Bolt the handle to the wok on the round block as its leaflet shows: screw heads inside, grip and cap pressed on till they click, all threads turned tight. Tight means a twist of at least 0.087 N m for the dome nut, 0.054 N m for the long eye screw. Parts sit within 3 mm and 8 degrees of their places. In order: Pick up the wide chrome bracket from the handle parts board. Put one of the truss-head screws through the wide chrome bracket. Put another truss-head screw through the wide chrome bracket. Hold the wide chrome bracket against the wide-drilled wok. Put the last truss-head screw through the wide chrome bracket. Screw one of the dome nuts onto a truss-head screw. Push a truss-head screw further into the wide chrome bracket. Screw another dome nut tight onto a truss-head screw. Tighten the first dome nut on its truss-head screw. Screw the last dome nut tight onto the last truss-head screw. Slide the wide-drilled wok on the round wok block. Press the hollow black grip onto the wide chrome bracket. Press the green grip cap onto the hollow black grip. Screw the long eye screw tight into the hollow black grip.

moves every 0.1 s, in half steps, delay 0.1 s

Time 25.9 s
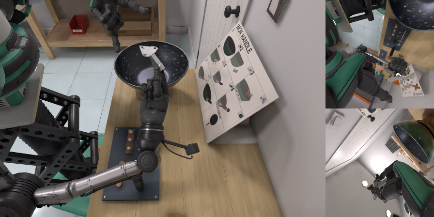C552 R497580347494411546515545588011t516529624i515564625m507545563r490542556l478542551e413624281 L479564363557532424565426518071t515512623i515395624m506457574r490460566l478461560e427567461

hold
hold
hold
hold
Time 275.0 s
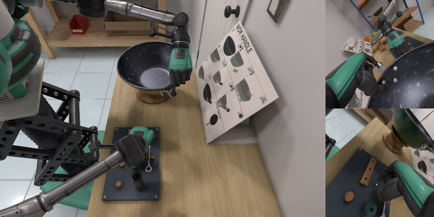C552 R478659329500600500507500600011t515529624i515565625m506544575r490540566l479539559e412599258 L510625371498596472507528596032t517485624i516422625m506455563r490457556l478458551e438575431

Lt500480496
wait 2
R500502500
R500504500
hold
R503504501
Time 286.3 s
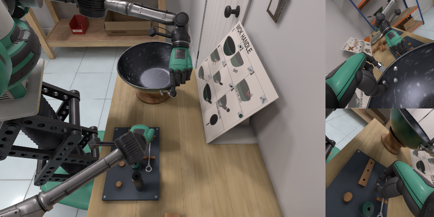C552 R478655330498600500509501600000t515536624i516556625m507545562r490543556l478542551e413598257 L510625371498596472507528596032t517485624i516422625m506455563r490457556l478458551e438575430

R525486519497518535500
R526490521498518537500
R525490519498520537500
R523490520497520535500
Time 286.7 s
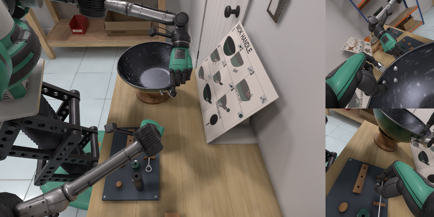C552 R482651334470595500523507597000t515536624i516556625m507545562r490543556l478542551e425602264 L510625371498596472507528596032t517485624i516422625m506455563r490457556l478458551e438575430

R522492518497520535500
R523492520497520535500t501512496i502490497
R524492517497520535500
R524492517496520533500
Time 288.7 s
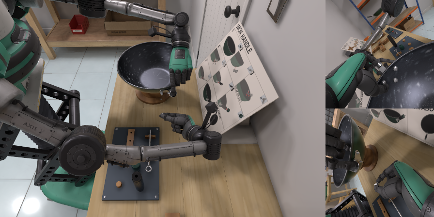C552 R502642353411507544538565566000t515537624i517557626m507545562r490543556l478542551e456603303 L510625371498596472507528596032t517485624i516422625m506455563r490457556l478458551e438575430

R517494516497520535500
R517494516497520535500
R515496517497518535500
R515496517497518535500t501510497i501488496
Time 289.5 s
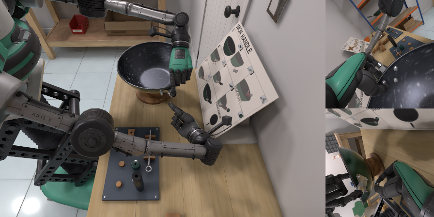C552 R509638362433469567517582554000t515537624i516557626m507545562r490543556l478542551e459601311 L510625371498596472507528596032t517485624i516422625m506455563r490457556l478458551e438575430

R513494518497520535500
R514492520498518532500
R514486520499514521500
R516480519499506512500
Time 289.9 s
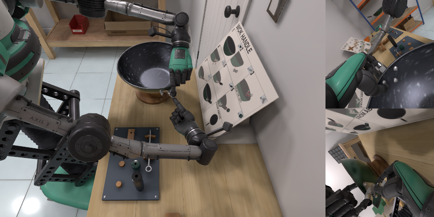C552 R512636366449458575506586551000t515537624i516557626m507545562r490543556l478542551e456605310 L510625371498596472507528596032t517485624i516422625m506455563r490457556l478458551e438575430

R514482515500502504500
R511486513
hold
hold
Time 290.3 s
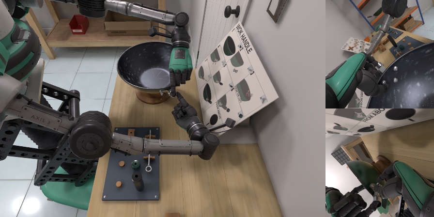C552 R514633369451457576504586551000t515537624i516557626m507545562r490543556l478542551e457603311 L510625371498596472507528596032t517485624i516422625m506455563r490457556l478458551e438575430

hold
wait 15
R501498502
R500496504
R496494506
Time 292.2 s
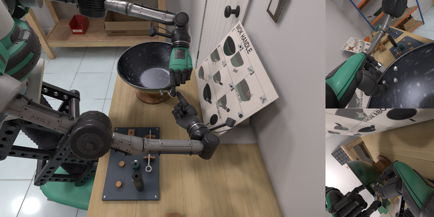C552 R514633369451457576504586551000t515537624i516557626m507545562r490543556l478542551e457604311 L510625371498596472507528596032t517485624i516422625m506455563r490457556l478458551e438575430

R495492507
R496494506
R497496504
hold
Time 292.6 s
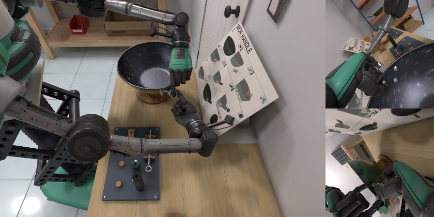C552 R513632370451457576504586551000t515537624i516557626m507545562r490543556l478542551e455605310 L510625371498596472507528596032t517485624i516422625m506455563r490457556l478458551e438575430

R500498500
hold
hold
hold
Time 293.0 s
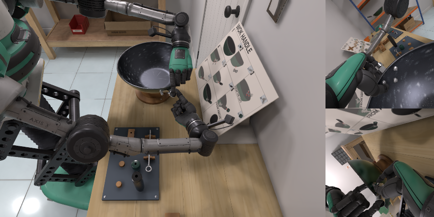C552 R513631371451457576504586551000t515537624i516557626m507545562r490543556l478542551e455606310 L510625371498596472507528596032t517485624i516422625m506455563r490457556l478458551e438575430

hold
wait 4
R499498503
hold
hold
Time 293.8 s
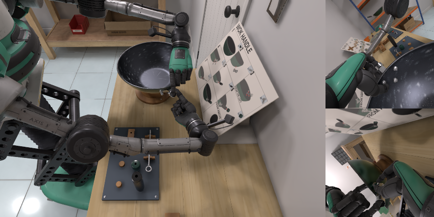C552 R513631371451457576504586551000t515537624i516557626m507545562r490543556l478542551e455606310 L510625371498596472507528596032t517485624i516422625m506455563r490457556l478458551e438575430

R498498501
hold
hold
hold
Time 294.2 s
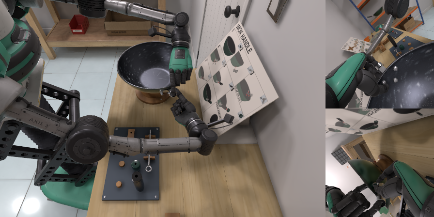C552 R513631371451457576504586551000t515537624i516557626m507545562r490543556l478542551e454606310 L510625371498596472507528596032t517485624i516422625m506455563r490457556l478458551e438575430

hold
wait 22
Rt500509497i502487495
R498498501
hold
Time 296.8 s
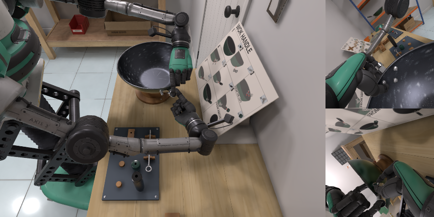C552 R513631371451457576504586551000t515537624i516557626m507545562r490543556l478542551e454606310 L510625371498596472507528596032t517485624i516422625m506455563r490457556l478458551e438575430

R498498501
hold
R499498503
hold
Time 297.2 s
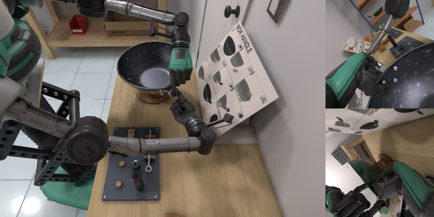C552 R513631371451457576504586551000t515536624i516556625m507545562r490543556l478542551e454607309 L510625371498596472507528596032t517485624i516422625m506455563r490457556l478458551e438575430

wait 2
R500498500
R498498501
R498496501
R498496501
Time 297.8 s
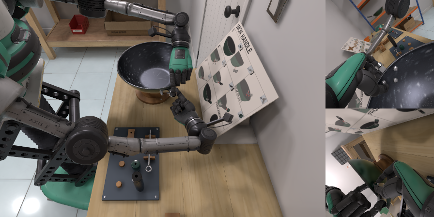C552 R512631372451457576504586551000t515536624i516556625m507545562r490543556l478542551e454607309 L510625371498596472507528596032t517485624i516422625m506455563r490457556l478458551e438575430

hold
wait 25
R499498503
R499500503
hold
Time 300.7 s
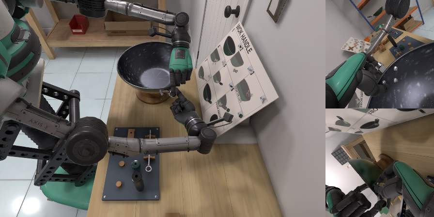C552 R512631372451457576504586551000t515536624i516556625m507545562r490543556l478542551e454607309 L510625371498596472507528596032t517485624i516422625m506455563r490457556l478458551e438575430

Rt502510497
hold
hold
hold
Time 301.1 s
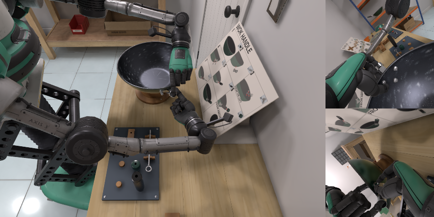C552 R512631372451457576504586551000t515536624i516556625m507545562r490543556l478542551e454607309 L510625371498596472507528596032t517485624i516422625m506455563r490457556l478458551e438575430

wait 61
R498500501
R496500502
hold
R498500501
hold
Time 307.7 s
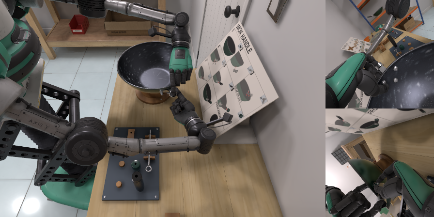C552 R512631372451457576504586551000t516536624i516556625m507545562r490543556l478542551e453607309 L510625371498596472507528596032t517485624i516422625m506455563r490457556l478458551e438575430

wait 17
Rt500510497
hold
hold
hold
hold
hold
hold
hold
hold
R497502504
hold
hold
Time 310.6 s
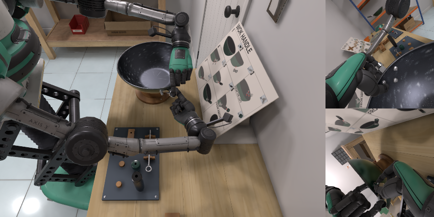C552 R512631372451457576504586551000t515536624i516556625m507545562r490543556l478542551e454607309 L510625371498596472507528596032t517485624i516422625m506455563r490457556l478458551e438575430

R498502501
hold
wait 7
R499500503
R499498503497498504500
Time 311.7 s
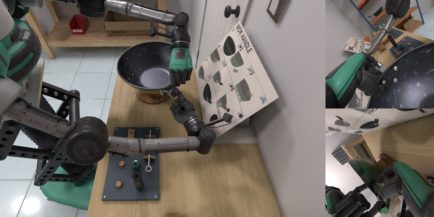C552 R512631372451457576504586551000t515536624i516556625m507545562r490543556l478542551e454607309 L510625371498596472507528596032t517485624i516422625m506455563r490457556l478458551e438575430

R498498501494494510500
R498500501488490517500
R497500504485488520500
R497498504487488519500
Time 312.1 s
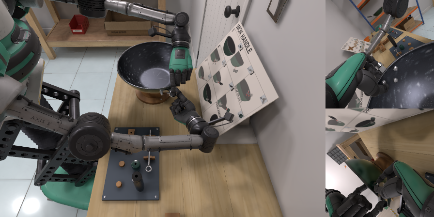C552 R512631372451457576495588546000t515536624i516556625m507545562r490543556l478542551e456605311 L510625371498596472507528596032t517485624i516422625m506455563r490457556l478458551e438575430

R498500501
hold
hold
hold
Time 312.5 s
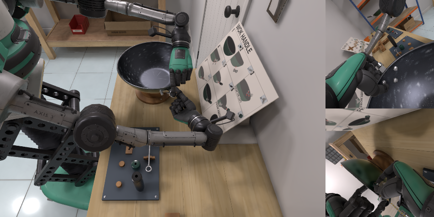C552 R512631372451457576487590542000t515536624i516556625m507545562r490543556l478542551e459600314 L510625371498596472507528596032t517485624i516422625m506455563r490457556l478458551e438575430

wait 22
R499498503
hold
hold
hold
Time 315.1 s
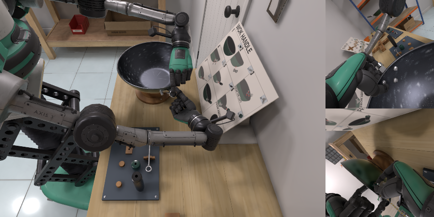C552 R512631372450457576487590542000t515536624i516556625m507545562r490543556l478542551e460600314 L510625371498596472507528596032t517485624i516422625m506455563r490457556l478458551e438575430

Rt502512496
Rt501502499i501498499m500500502r500500501l500500501
Rt499495500i500505500r500499502l500499502
Rt497496500i502504500m500500503r500499503
R500500500t494498500i506502500l501499502
Rt491502500i508498500m500499502r500500502l501500502 Lt500479496
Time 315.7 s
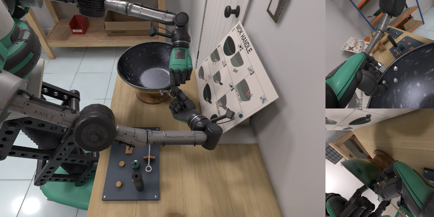C552 R512631373450457576487590542005t512532624i519560625m507545565r490541559l478541553e459600314 L510625371498596472507528596032t517485624i516422625m506455563r490457556l478458551e438575430

Rt491505500i508495500m500499502
Rt495506500i504494500r500500501
Rt503509500i499492499r500500501l500500501
Rt508512498i495489497m500500501
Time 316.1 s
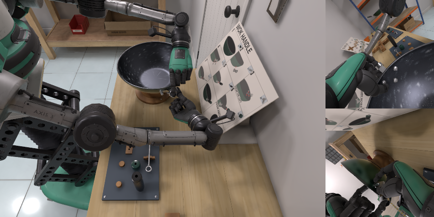C552 R512631372450457576487590542000t505536625i526555625m507544567r490542560l479541555e460600315 L510625371498596472507528596032t517485624i516422625m506455563r490457556l478458551e438575430

Rt510512498i495488496r500500501
Rt510507498i496493497
Rm500500501 Lt499480497
Rt509508497l500500501
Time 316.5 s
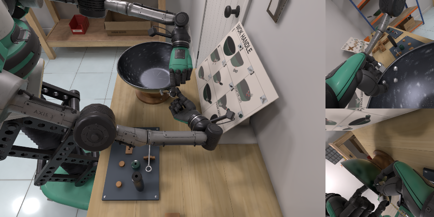C552 R512631372450457576487590542000t509538625i522553626m507544568r490542561l478541555e460600314 L510625371498596472507528596032t517485624i516422625m506455563r490457556l478458551e438575430

Rt509510497i498491496r500500501
Rt509511496i498490495 Lt499480496
Ri497489495
Rl501500500
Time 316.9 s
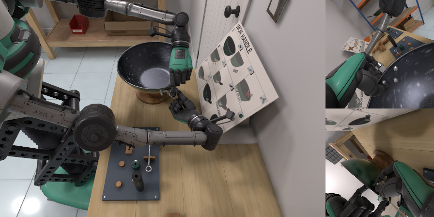C552 R512631372450457576487590542000t512537625i520555625m507544568r490542562l478541556e460600314 L510625371498596472507528596032t517485624i516422625m506455563r490457556l478458551e438575430

Rt507513496
Rt506514495
Rt501499499i500502500
Rt501496499i500505500
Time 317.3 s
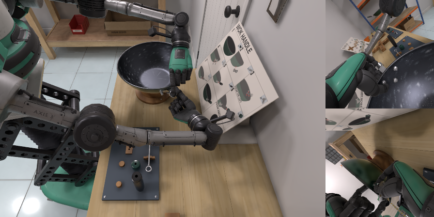C552 R512631372450457576487590542000t515536625i516556625m507544568r490542562l479541556e459600314 L510625371498596472507528596032t517485624i516422625m506455563r490457556l478458551e438575430

Rt499496500
Rt496498500i504502500
Rt491501500i507499500
Rt489504500i509496500
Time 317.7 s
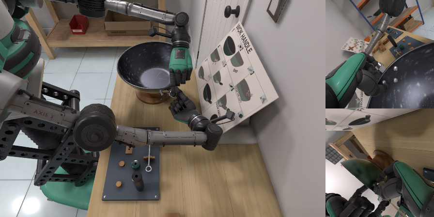C552 R512631372450457576487590542005t511532624i520560625m507544569r490542562l479541556e460600314 L510625371498596472507528596032t517485624i516422625m506455563r490457556l478458551e438575430

Rt493506500i507494500
Rt500508500i502493499
Rt506511498i497490497
Rt509512498i494488496
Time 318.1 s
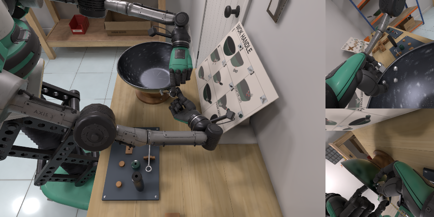C552 R512631372450457576487590542000t507539625i525552625m507544569r490542562l479541556e460600314 L510625371498596472507528596032t517485624i516422625m506455563r490457556l478458551e438575430

Rt510507499i495492498
Rt510506499
Rt510507498i498492497
Rt509509497i498491496
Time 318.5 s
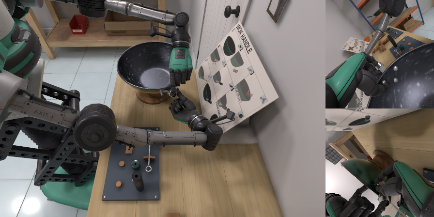C552 R512631372451457576487590542000t510538625i521554626m507544569r490542562l479541556e460600314 L510625371498596472507528596032t517485624i516422625m506455563r490457556l478458551e438575430

Rt509511496i498491495
Ri497490495
Rt508512496i498489495
hold
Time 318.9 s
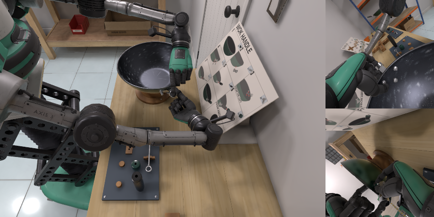C552 R512631372450457576487590542000t512536625i518555625m507544569r490542562l479541556e460600314 L510625371498596472507528596032t517485624i516422625m506455563r490457556l478458551e438575430

Rt507513495
Rt502500499i499501500
Rt501496500i499504500
Rt501496500i499505500
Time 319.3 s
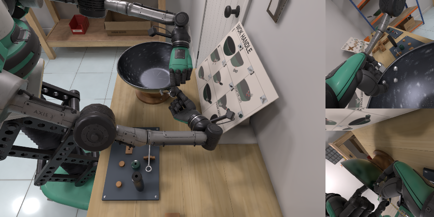C552 R512631372450457576487590542001t515535625i516557626m507544569r490542562l479541556e460600314 L510625371498596472507528596032t517485624i516422625m506455563r490457556l478458551e438575430

Rt498497500i502503500
Rt493500500i506500500
Rt489503500i509497500
Rt490506500i509495500
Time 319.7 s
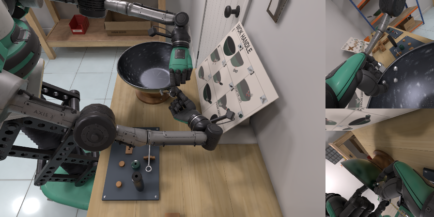C552 R512631372450457576487590542005t511532625i520560626m507544569r490542562l479541556e460600314 L510625371498596472507528596032t517485624i516422625m506455563r490457556l478458551e438575430

Rt497507499i504494499
Rt504510499i498491498
Rt509512497i495488496
Rt511507499i495491498
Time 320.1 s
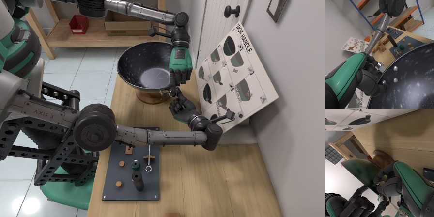C552 R512631372450457576487590542000t507539624i525552625m507544569r490542562l479541556e460600314 L510625371498596472507528596032t517485624i516422625m506455563r490457556l478458551e438575430

Ri497493498
Ri497493497
Rt509508498
Rt508509497i497491496
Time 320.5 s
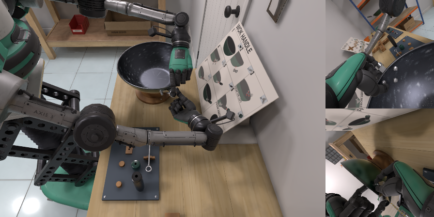C552 R512631372451457576487590542000t510538625i522554626m507544569r490542562l479541556e460600314 L510625371498596472507528596032t517485624i516422625m506455563r490457556l478458551e438575430

Rt508510497
Rt508511496
hold
Ri499490495
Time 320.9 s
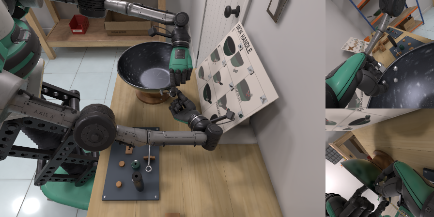C552 R512631372450457576487590542000t511537625i520555626m507544569r490542562l479541556e460600314 L510625371498596472507528596032t517485624i516422625m506455563r490457556l478458551e438575430

Rt501500499i498500499
Rt500497500i499503500
Rt499496500i501504500
Rt498497500i502503500
